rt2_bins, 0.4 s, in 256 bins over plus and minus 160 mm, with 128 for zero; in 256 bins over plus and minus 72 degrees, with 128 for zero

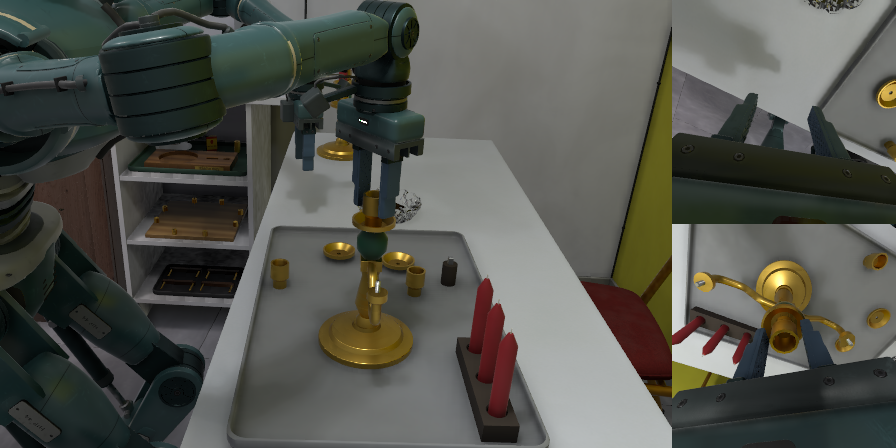R 486 -214 216, 0 0 -100, -53 85 0, 38. L 412 232 122, 0 0 -100, 18 -98 0, 60. Base. Camera 372 -948 519, 8 91 -41, 100 -7 4

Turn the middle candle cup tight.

0 128 128 127 128 128 128 166 128 128 128 128 128 128 116 128 128 128
